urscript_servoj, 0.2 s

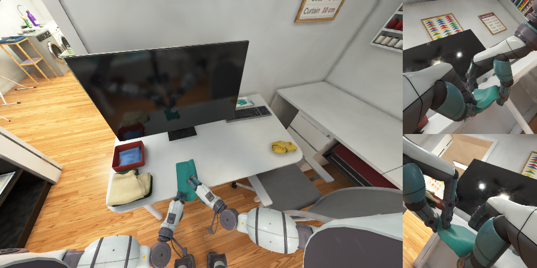R joints 13 43 -71 108 -93 -34 121, 399 12 286, 59 45 -67, 54 40 74, 76, tips 22 9 153, 29 106 155, 6 106 154. L joints 24 48 -97 113 -80 -72 115, 345 73 289, 72 -21 -66, -63 20 -75, 0, tips 21 -46 155, 30 -63 155, 6 -65 155. Torso joints 570. Base. Head -5 48. Camera 103 -7 1073, 67 -6 -74, -9 -100 0
servoj([0.2236, 0.7587, -1.2382, 1.8822, -1.6228, -0.5916, 2.1153]) # right
rq_move(92) # right
set_thumb([0.022, 0.009, 0.153]) # right
set_index([0.029, 0.106, 0.155]) # right
set_middle([0.006, 0.106, 0.154]) # right
servoj([0.4210, 0.8379, -1.6982, 1.9644, -1.4009, -1.2578, 2.0141]) # left
rq_move(255) # left
set_thumb([0.021, -0.046, 0.155]) # left
set_index([0.030, -0.063, 0.155]) # left
set_middle([0.006, -0.065, 0.155]) # left
set_torso([0.570])
set_base([0.000, 0.000, 0.0000])
set_head([-0.0865, 0.8361])

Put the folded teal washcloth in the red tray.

servoj([0.2158, 0.7649, -1.2411, 1.8886, -1.6307, -0.5980, 2.1179]) # right
rq_move(109) # right
set_thumb([0.022, 0.013, 0.153]) # right
set_index([0.029, 0.101, 0.155]) # right
set_middle([0.006, 0.101, 0.154]) # right
rq_move(254) # left
set_thumb([0.026, -0.087, 0.137]) # left
set_index([0.028, -0.038, 0.143]) # left
set_middle([0.006, -0.052, 0.149]) # left
